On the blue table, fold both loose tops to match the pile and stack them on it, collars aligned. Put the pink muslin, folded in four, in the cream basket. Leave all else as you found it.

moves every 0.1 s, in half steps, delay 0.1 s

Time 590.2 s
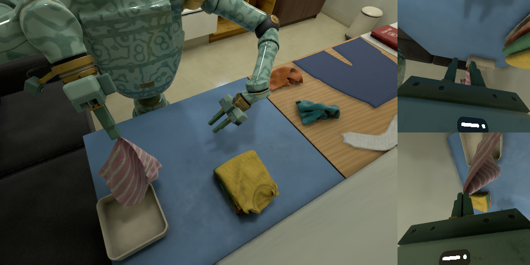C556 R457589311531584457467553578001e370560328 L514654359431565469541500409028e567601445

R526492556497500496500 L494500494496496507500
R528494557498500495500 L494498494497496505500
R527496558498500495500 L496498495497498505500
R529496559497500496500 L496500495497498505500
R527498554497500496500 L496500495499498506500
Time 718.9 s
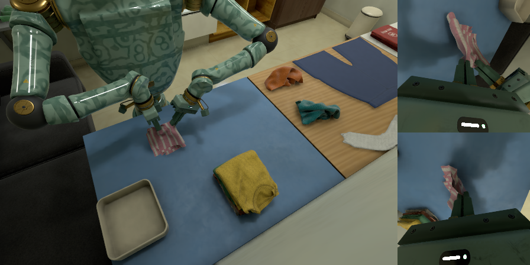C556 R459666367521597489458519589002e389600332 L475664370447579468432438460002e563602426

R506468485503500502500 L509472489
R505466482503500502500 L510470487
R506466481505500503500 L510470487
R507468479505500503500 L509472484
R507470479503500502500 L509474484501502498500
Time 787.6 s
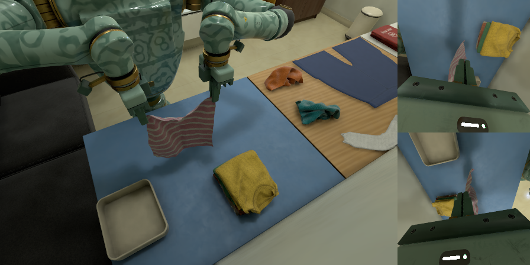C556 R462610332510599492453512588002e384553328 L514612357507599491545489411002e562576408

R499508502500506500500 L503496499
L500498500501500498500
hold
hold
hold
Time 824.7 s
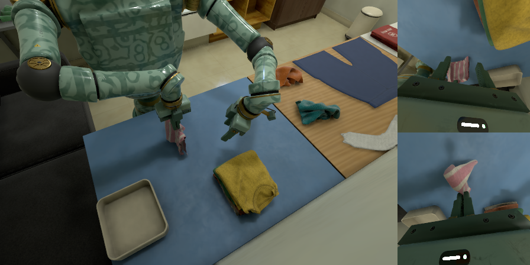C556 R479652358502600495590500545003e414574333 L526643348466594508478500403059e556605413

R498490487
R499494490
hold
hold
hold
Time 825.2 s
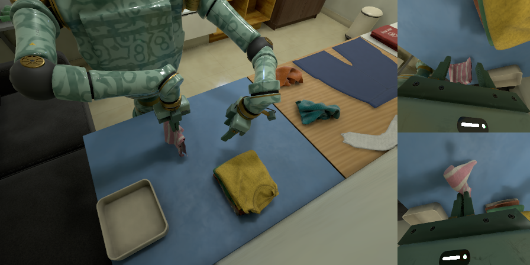C556 R478650355502600495590501545003e413573333 L526643348466594508478500403059e556605413

hold
hold
hold
hold
hold
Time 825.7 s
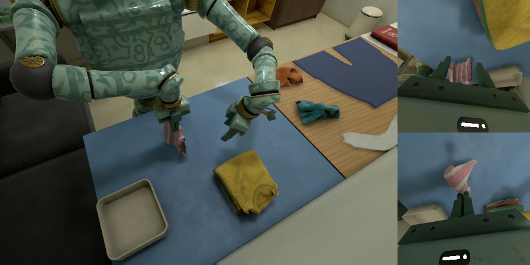C556 R478650355502600495590501545003e413573333 L526643348467594508478500403059e556605413

hold
hold
R502498497 L499498502498500499500
R504498489 L500496504
R506496476 L501494510499496497500
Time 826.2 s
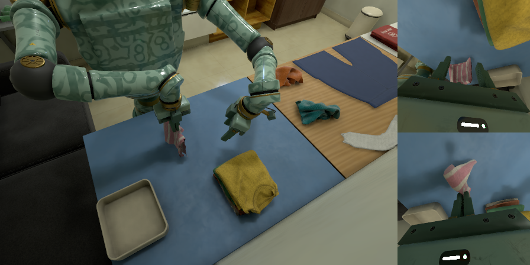C556 R479650354502600495589501545003e413573333 L526643348467594507478500403059e556605414

R509496466 L502492513499494497500
R512496458501500498500 L503490515499494497500
R513498452 L502488517499492497500
R510498449 L504490518500492496500
R508496452 L502490517500492496500
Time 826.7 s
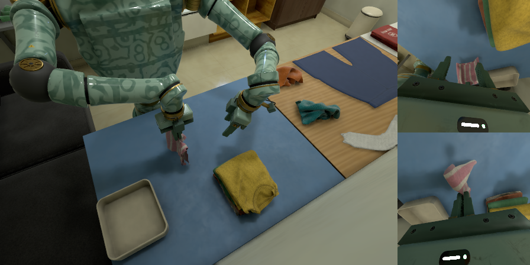C556 R482650343502600496589500545003e412574332 L526640352470595505484500401059e559604418

R508496452 L502488517500492496500
R506498453 L502488517499492497500
R506500453 L502490517500492496500
R506500453499498497500 L502492517500492496500
R504500452500498496500 L502492517500492496500
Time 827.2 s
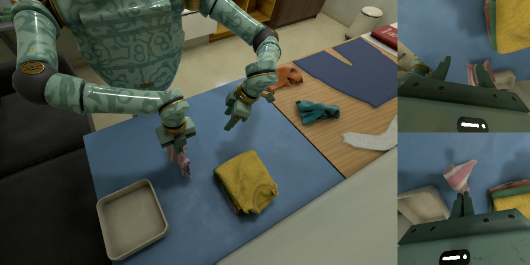C556 R484650330503600496589499545003e412576333 L527638357474596502492500400059e562602422

R503500449500500496500 L501490519500490496500
R503502449500500496500 L499490518500490496500
R503502449500500496500 L499492518500490496500
R499504452500500496500 L499492518500490496500
R496504454500500496500 L499492518500490496500
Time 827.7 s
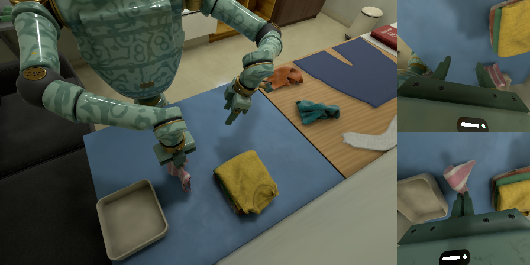C556 R485650316507600497589495545003e412580333 L527635361478597499501500400059e564599426

R490504460500500496500 L499492518500490496500
R484504466500500496500 L499492518501490494500
R479504472501500494500 L497492519501490494500
R475504475500500491500 L498492520500490496500
R474506477500500491500 L498494520500490496500
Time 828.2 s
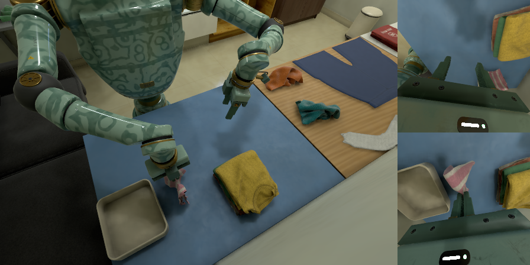C556 R481652307512599498588490546003e407582331 L527633366483598498510500401059e566596430

R474506477502500492500 L497494521501488494500
R475506479504498493500 L497494519501488494500
R473508478502498492500 L497494519503490495500
R473508478502500492500 L497494517503490495500
R473508478503500490500 L497494517500490496500
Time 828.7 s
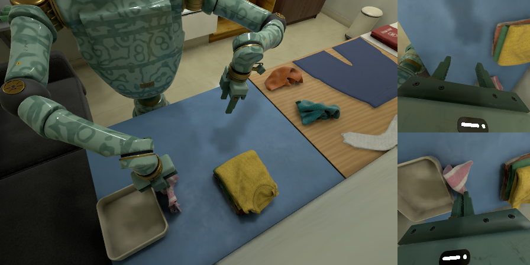C556 R474654301519598500587483546003e398585329 L526632371488599497521500402059e568593432

R475508479503500490500 L498494515500490496500
R474510481504500493500 L497496514502492497500
R475508484503498495500 L498496512502494497500
R474510485503498495500 L498496512502494497500
R475510488504500493500 L498496512502494497500
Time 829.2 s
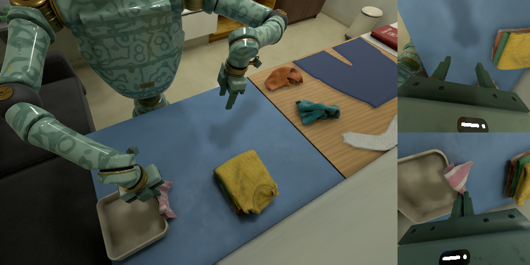C556 R467657296526597504585476546003e391588329 L526631374492600497528500404059e569591434

R473510487504500493500 L497496510502494497500
R472510489501500494500 L497496510500494496500
R472510489501500494500 L497496510500494496500
R474510490504500493500 L497498510502494497500
R475510491504500493500 L498498508502494497500
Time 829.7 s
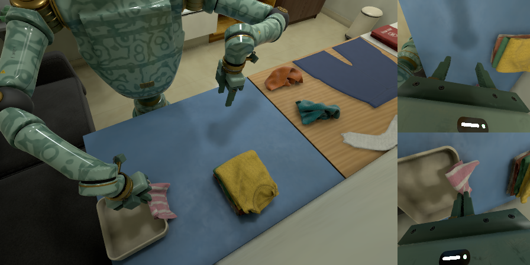C556 R460660293532595506584469545003e384592329 L525630376496600498533500406059e569590434

R476510489503498495500 L499498506501494498500
R476510489503498495500 L499498506501494498500
R475512491 L498500508501494498500
R475512488 L496500507501496498500
R476510489501500498500 L497498505501496498500
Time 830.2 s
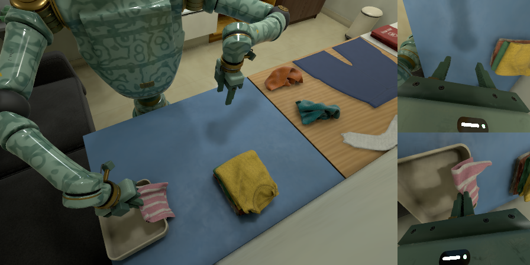C556 R453663290535593509582465545003e380594330 L525630378498600499538500408059e570589434

R478510490 L497498505501496498500
R478512490 L497500505501496498500
R476512489499500497500 L497500505501496498500
R476512489 L497500505501496498500
R478512490501500498500 L498498503501496498500
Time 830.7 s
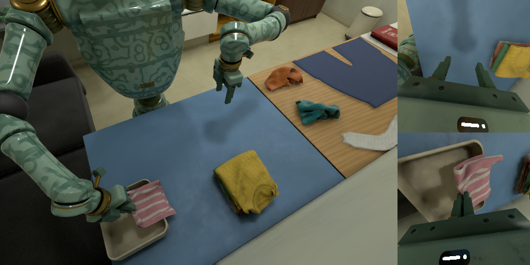C556 R447666287537593509581463545003e377596331 L524630379499600500542500409059e570588433

R482510492 L498498503501496498500
R485508494 L498500503501496498500
R490506494
R495504497
hold
